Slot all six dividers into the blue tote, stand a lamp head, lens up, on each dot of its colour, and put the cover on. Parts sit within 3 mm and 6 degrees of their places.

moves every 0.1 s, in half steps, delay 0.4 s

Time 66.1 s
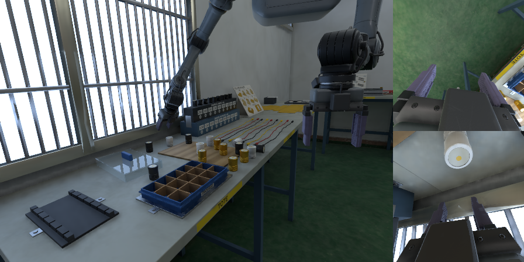C513 R449561537457575551423500436054e504452560 L579543376500600500403500526094e639488444

R511504478496458463500
R511504478495456461500
R512506478495456461500
R512506478494456464500
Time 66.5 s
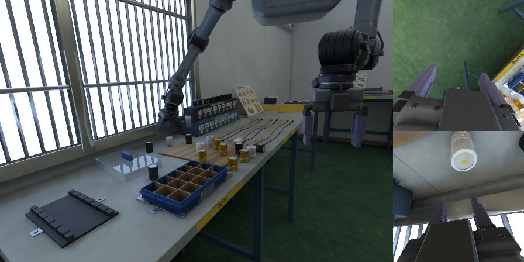C513 R450562535459579546431507428054e504451561 L579543376500600500403500526094e639488444

R512504476491452467500e473476498
R512504478486450471500e489480505
R512504478485450474500e512498508
R512504478484450476500e526516506
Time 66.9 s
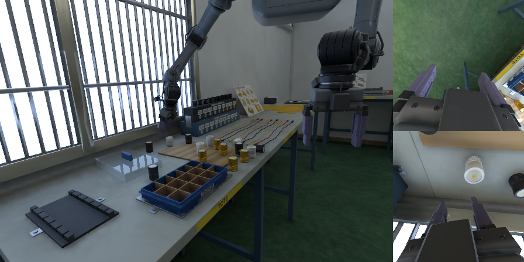C513 R453563531471590532463520409054e501447561 L579543376500600500403500526094e639488444

R512502476484452476500e529526501
R511502480486454477500e511520495
R508502484489466485500e492506492
R503500490494478490500e487496495
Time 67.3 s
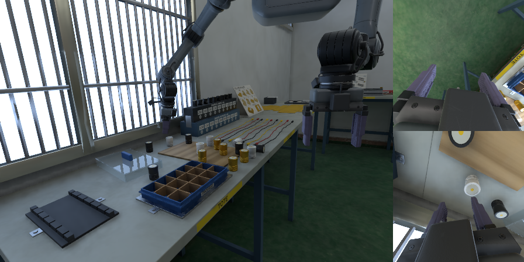C513 R455564526485598515504516401054e499444562 L579543376500600500403500526094e639488444

R503500497
R502500499499498498500
hold
hold
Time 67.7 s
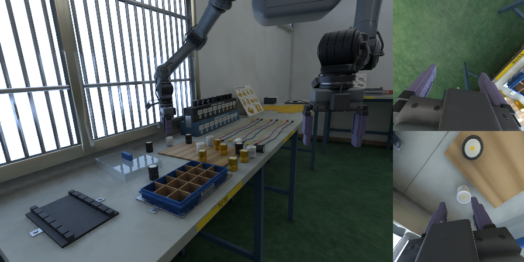C513 R458564521498600502538502407054e501448561 L579543376500600500403500526094e639488444

R500510496
R503522492
R506534489
R506540493500500500460
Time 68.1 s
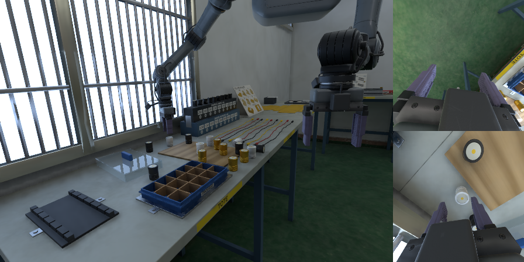C513 R459564521500600500542500409054e500447561 L579543376500600500403500526094e639488444

R505530496498500501460
R501516497499500503460
hold
R498502501500500500460
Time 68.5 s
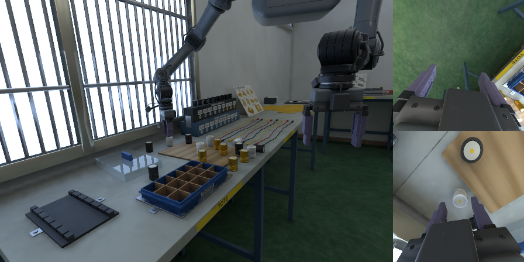C513 R459569519500600500542500409054e500450559 L579543376500600500403500526094e639488444

R500500500500500500465
hold
hold
hold
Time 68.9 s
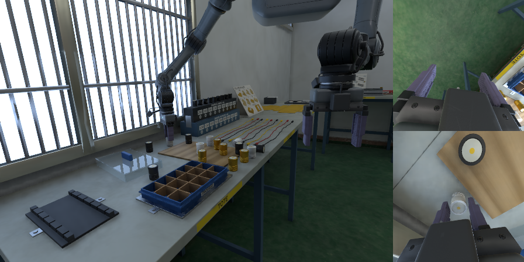C513 R460573519499600500542500409035e500453557 L579543376500600500403500526094e639488444

R500484500
R500464500
R501436497e505470524
R507418484501498497500e525484524
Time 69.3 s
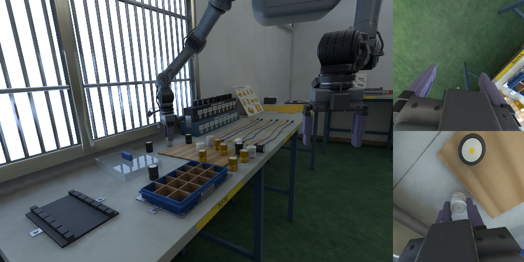C513 R460573519499600500542500409034e500453557 L579543376500600500403500526094e639488444

R525438455501492497500e537520506
R540470423500488500500e521534489
R547490405500486500500e497532477
R547498405500486500500e487532469
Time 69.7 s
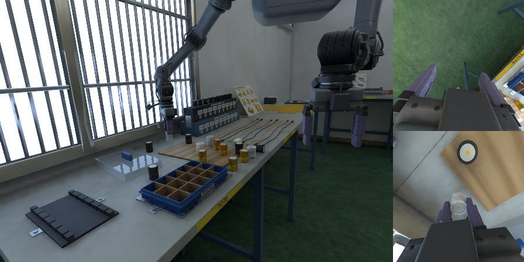C513 R460563518499600500543500410034e501449561 L579543376500600500403500526094e639488444

R549502404500486500500e483536464
R551502403499486498500e480538456
R549500404499486498500e469532452
R548502407499486498500e466532445
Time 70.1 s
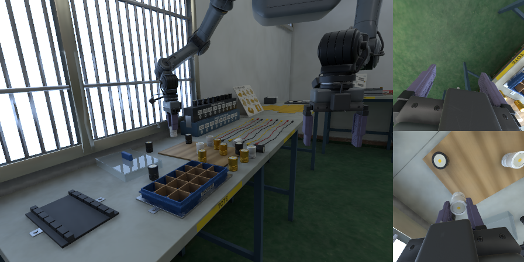C513 R469556501500600500551500414034e505454560 L579543376500600500403500526094e639488444

R548502407500486500500e477540438
R549502404500486500500e486546430
R551502403499486498500e477538423
R551500403499486498500e456522414
